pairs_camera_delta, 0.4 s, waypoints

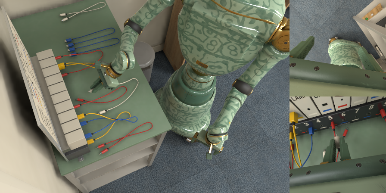R -228 -35 1207, -70 55 46, -41 -83 37, 11. L 289 242 1304, -8 44 90, -87 -48 16, 110. Base. Camera 2041, 8 -44 -89

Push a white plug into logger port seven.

R: position x=-57 y=-24 z=+19 rotation rx=+0.1 ry=-0.2 rz=-0.4 grip=-11 | L: position x=+0 y=+0 z=+0 | base forward=+0 left=+0 turn_left=+0.0
